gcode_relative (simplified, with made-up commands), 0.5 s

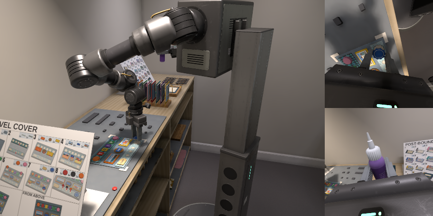R 555 -280 1214, 81 57 -14, 57 -82 0, 32. L 308 238 909, 1 0 -100, -96 27 -1, 35. Base. Camera -383 982 1467, 54 -75 -38, -81 -59 0

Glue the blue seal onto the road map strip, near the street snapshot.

T1 G91 G1 X0.0 Y0.0 Z0.0 A0.0 B0.0 C0.0 S0.0
T2 G91 G1 X-0.9 Y-0.5 Z-0.8 A0.0 B0.0 C0.0 S31.7
